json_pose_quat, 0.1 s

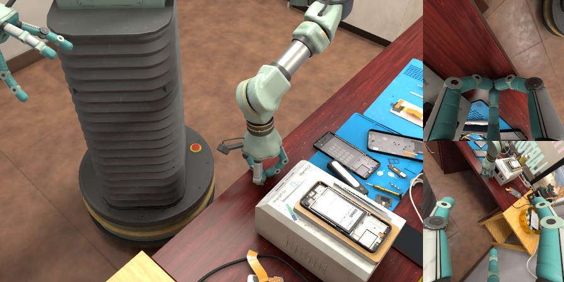R 418 -78 312, 28 73 -62, 96 -27 11, 142, tips 0 -82 147, 71 41 147, -71 41 147. L 471 374 5, 14 12 -98, -75 -63 -18, 6, tips 0 11 132, 10 -5 133, -10 -6 133. Camera 1109 226 822, -68 2 -73, 3 100 0
{"right": {"position": [0.418, -0.078, 0.312], "rotation": [0.223, -0.704, -0.560, -0.375], "gripper": 0.142, "thumb": [0.000, -0.082, 0.147], "index": [0.071, 0.041, 0.147], "middle": [-0.071, 0.041, 0.147]}, "left": {"position": [0.471, 0.374, 0.005], "rotation": [0.083, -0.902, 0.421, -0.038], "gripper": 0.006, "thumb": [0.000, 0.011, 0.132], "index": [0.010, -0.005, 0.133], "middle": [-0.010, -0.006, 0.133]}}

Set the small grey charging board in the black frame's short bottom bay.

{"right": {"position": [0.418, -0.079, 0.312]}, "left": {"position": [0.470, 0.372, 0.015], "rotation": [0.050, -0.915, 0.399, -0.031], "gripper": 0.022, "thumb": [0.000, 0.021, 0.133], "index": [0.018, -0.011, 0.133], "middle": [-0.019, -0.011, 0.133]}}
